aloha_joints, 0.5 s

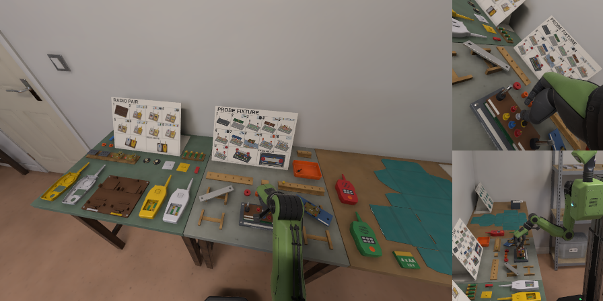R joints 1 -4 123 -85 -16, 470 -135 91, 7 -9 -99, 98 21 5, 5, tips 15 32 124, 15 62 126, 7 42 71, -10 40 65. Torso joints 719. Base. Camera 133 2 699, 73 2 -69, 2 -100 0
[0.024, -0.073, 2.154, -1.479, -0.272, 0.05, 0.015, 0.032, 0.124, 0.015, 0.062, 0.126, 0.007, 0.042, 0.071, -0.010, 0.040, 0.065, 0.719, 0.000, 0.000, 0.000]

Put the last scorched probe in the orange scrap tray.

[0.018, 0.030, 2.171, -1.508, 0.039, 0.05, 0.015, 0.031, 0.124, 0.015, 0.061, 0.126, 0.006, 0.043, 0.073, -0.010, 0.040, 0.066, 0.719, 0.000, 0.000, 0.000]
